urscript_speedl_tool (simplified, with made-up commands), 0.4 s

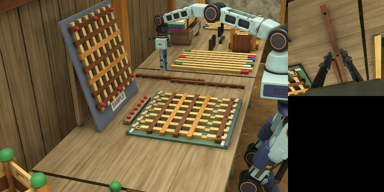R 73 797 2103, 1 100 -1, 35 1 94, 34. Base. Camera 873, -2 42 91, 100 6 0

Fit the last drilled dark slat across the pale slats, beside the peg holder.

speedl(in_tool([0.002, -0.002, 0.027, 0.00, 0.00, 0.00]), a=5)
rq_move(192)
set_base([0.000, 0.000, 0.000])
